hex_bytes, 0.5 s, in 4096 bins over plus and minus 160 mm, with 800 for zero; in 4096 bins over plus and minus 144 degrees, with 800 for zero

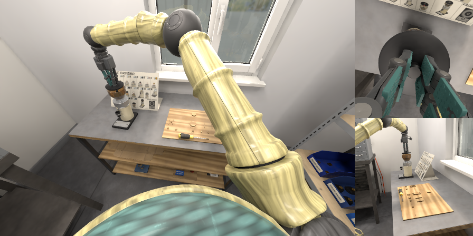R -393 352 672, 0 100 1, 98 0 -18, 18. Camera 666, 0 70 71, 100 0 0

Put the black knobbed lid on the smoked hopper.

7F27E483C800800800E20
